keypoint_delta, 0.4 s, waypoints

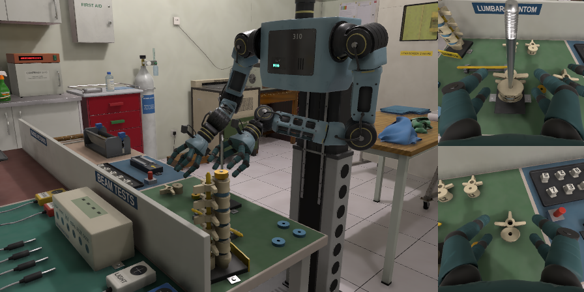R -142 395 1163, -63 69 -35, -48 0 88, 67, tips 19 -41 131, 19 41 131, -19 41 131, -19 -42 131. L 12 348 1044, -62 57 -54, -66 0 76, 73, tips 19 44 131, 19 -45 131, -19 -45 131, -19 45 131. Base. Camera 484, 0 26 96, 100 0 0

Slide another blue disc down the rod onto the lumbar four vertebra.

R501504501497500504501500496t500501500i500498500m500498500r500502500 L575483476498496505486497507t500500500i500500500m500499500r500500500 B500500500
